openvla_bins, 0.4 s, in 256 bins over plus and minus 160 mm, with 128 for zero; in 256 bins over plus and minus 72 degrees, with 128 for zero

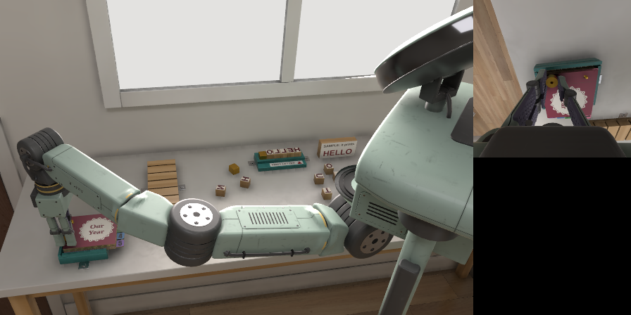R -400 182 1024, -2 81 58, -6 -58 81, 20. Base. Camera 815, 2 -81 -58

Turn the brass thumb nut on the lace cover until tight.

128 128 128 128 138 135 0 128 128 128
